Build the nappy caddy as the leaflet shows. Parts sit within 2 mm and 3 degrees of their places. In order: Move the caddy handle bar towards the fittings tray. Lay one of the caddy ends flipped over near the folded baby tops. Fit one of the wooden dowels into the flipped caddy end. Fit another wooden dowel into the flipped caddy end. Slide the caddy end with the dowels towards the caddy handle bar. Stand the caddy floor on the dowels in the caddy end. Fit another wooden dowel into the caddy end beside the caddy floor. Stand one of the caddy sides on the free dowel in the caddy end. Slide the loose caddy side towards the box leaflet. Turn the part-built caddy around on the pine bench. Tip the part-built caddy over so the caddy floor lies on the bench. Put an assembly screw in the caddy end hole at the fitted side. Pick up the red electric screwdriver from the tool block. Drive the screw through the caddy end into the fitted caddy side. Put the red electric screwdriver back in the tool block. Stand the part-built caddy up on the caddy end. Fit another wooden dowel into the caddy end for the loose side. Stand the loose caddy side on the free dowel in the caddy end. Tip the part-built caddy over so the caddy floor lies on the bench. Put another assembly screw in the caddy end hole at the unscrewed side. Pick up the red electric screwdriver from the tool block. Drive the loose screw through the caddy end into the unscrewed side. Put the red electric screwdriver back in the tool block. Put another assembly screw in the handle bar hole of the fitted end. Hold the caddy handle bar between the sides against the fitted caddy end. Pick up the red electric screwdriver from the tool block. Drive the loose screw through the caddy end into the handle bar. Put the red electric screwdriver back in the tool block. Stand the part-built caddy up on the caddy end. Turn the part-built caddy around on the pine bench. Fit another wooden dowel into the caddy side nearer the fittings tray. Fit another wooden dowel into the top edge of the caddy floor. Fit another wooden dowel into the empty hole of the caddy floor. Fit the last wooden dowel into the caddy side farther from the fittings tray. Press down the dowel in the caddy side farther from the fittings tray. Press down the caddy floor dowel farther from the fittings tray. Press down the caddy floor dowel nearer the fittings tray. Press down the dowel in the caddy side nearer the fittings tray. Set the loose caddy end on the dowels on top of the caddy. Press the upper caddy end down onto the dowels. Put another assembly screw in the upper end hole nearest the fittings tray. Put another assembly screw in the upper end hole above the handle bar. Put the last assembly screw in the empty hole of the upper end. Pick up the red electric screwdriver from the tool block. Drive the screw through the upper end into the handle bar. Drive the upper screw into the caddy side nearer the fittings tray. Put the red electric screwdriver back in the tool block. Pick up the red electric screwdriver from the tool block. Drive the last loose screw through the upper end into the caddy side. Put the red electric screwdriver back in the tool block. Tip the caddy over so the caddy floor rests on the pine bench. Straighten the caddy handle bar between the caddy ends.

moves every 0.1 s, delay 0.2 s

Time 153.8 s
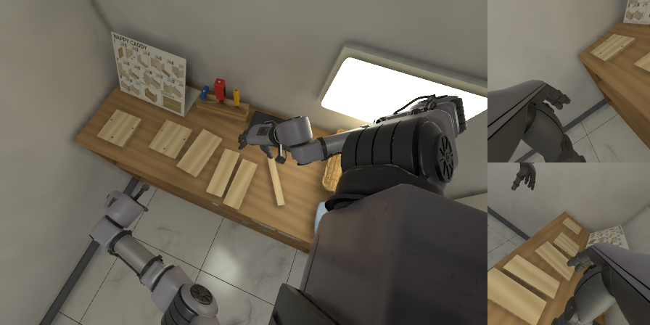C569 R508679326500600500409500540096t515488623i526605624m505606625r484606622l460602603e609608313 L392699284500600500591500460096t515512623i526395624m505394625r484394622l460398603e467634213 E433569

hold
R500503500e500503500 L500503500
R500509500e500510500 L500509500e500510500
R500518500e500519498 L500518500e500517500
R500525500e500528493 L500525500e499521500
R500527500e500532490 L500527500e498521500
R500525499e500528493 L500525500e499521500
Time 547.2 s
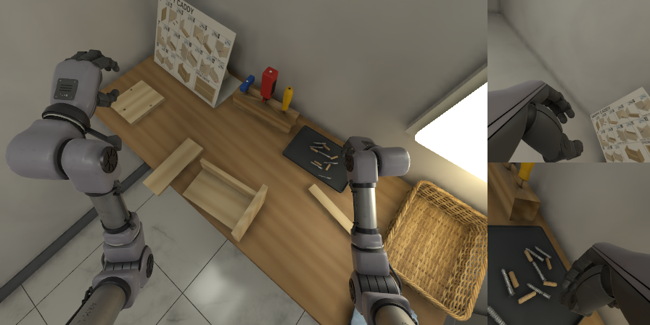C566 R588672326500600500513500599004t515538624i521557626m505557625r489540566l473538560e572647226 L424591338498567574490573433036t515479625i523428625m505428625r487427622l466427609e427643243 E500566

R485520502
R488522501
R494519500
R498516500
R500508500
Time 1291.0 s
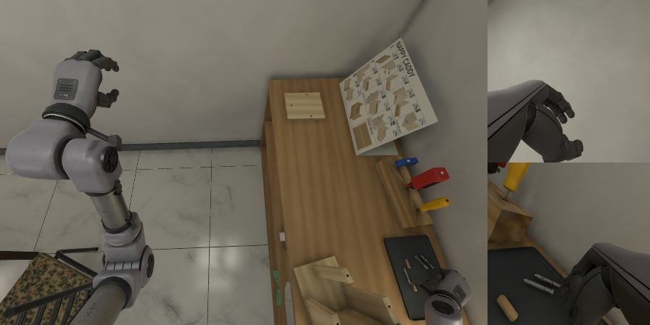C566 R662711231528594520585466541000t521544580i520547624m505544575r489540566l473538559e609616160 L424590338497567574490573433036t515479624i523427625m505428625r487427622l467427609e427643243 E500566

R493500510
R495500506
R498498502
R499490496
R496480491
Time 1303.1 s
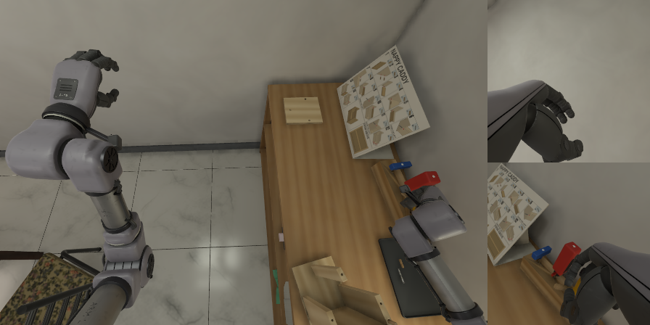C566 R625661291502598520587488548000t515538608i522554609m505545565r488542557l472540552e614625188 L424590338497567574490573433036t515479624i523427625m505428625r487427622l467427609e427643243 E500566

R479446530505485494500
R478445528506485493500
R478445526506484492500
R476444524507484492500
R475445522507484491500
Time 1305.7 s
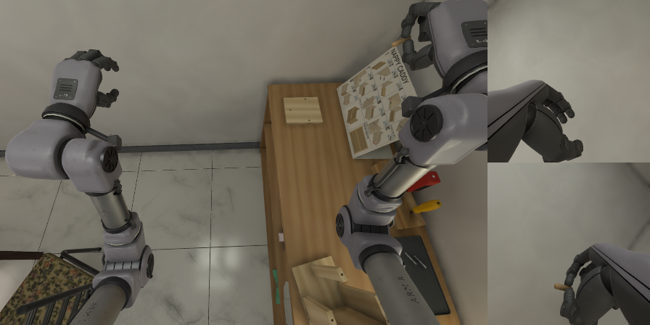C566 R570565336506567574492427568000t515538608i522554609m505545565r488542557l472540552e563628261 L424590339497567574490574433036t515479624i523427625m505428625r487427622l467427609e427643243 E500566

B474517491
B467522488
B460526485
B454531482
B450534481
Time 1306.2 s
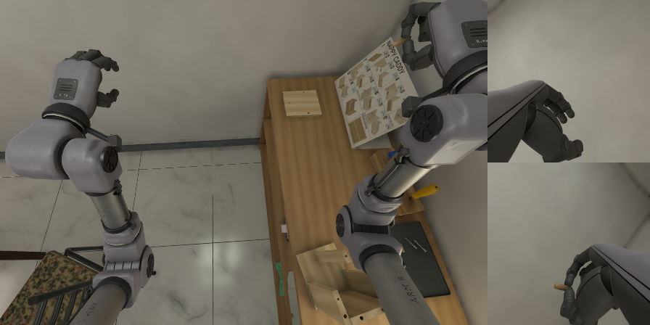C566 R570566336506567574492427568000t515538608i522554609m505545565r488542557l472540552e563628261 L424590339497567574490573433036t515479624i523427625m505428625r487427622l467427609e427643243 E500566

B446537479
B444539478
B440541477
B438542477
B439542477
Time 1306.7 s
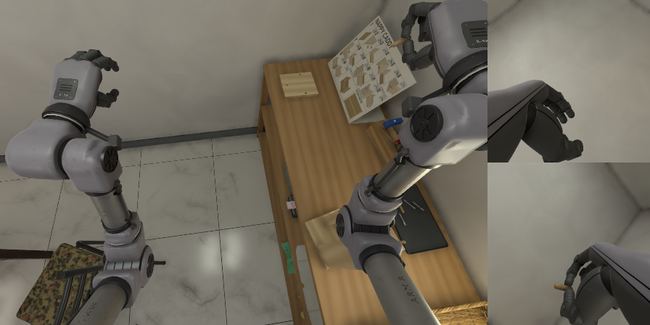C566 R570565336506567574492427568000t515538608i522554609m505545565r488542557l472540552e563628261 L424590339497567574490573433036t515479624i523427625m505428625r487427622l467427609e427643243 E500566

B440541477
B441540477
B444538478
B447536480
R500499501 B451534481
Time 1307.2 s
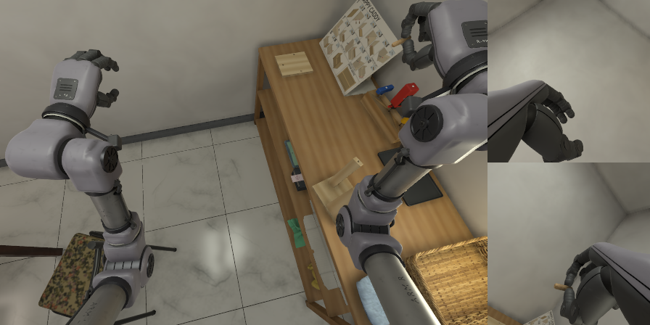C566 R570566336506567574493427568000t515538608i522554609m505545565r488542557l472540552e563628262 L424591338497567574490573433036t515479624i523427625m505428625r487427622l467427609e427643243 E500566

B455530483
B461527485
B468521488
B475517490
B482511493
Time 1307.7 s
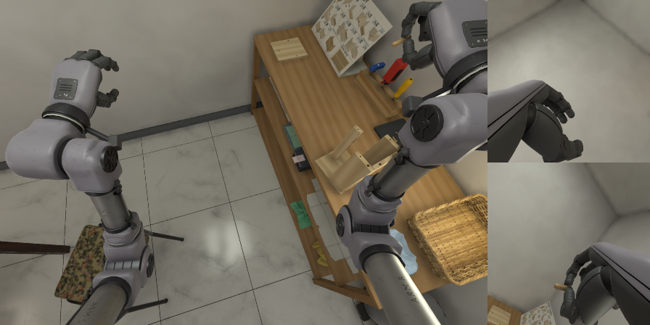C566 R570566336506567574493427568000t515538608i522554609m505545565r488542557l472540552e564627262 L424590338497567574490573433036t515479624i523427625m505428625r487427622l467427609e427643243 E500566

B490507496
hold
hold
hold
hold
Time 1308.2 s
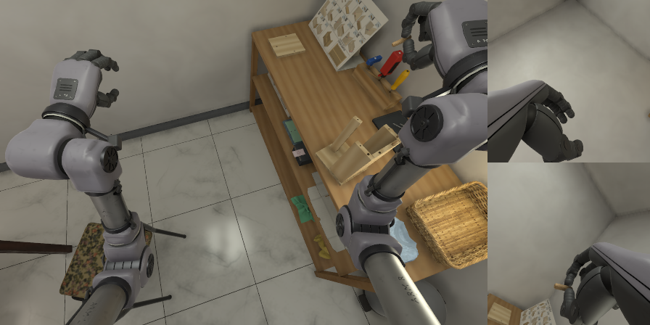C566 R570565336506567574493427568000t515538608i522554609m505545565r488542557l472540552e563628262 L424590338497567574490573433036t515479624i523427625m505428625r487427622l467427609e427643243 E500566

hold
hold
R507514499498502496500
R514529497495505491500
R521543495493508487500
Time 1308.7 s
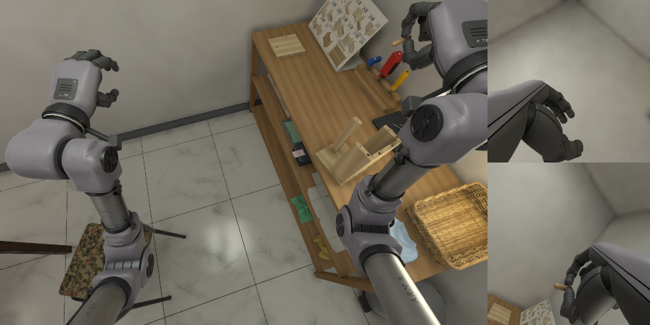C566 R571567336507568573492427568000t515538608i522554609m505545565r488542557l472540552e564628261 L424590338497567574490573433036t515479624i523427625m505428625r487427622l467427609e427643243 E500566

R525549495492509485500
R528554495491509483500
R529554494491509483500
R528553494492510483500
R528555495491510483500
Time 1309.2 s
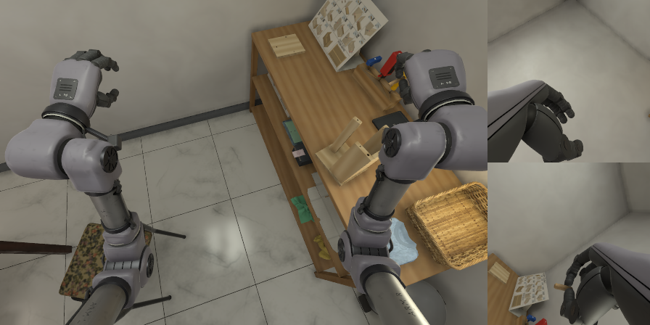C566 R585592332535572560486441579000t515538608i522554609m505545565r488542557l472540552e567640245 L424590338497567574490573433036t515479624i523427625m505428625r487427622l467427609e427643243 E500566

R527555495491510483500
R528554495491509483500
R528555494492509483500
R528554494492510484500
R524549495493509485500
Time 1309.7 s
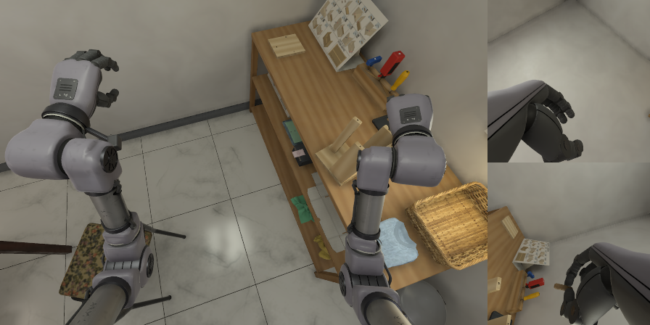C566 R601620328564565540485459590000t515538608i522554609m505545565r488542557l472540552e567648226 L424590338497567574490573433036t515479624i523427625m505428625r487427622l467427609e427643243 E500566

R522543497493507487500
R517533497494505490500
R513525498496504492500
R506514499
R502505499
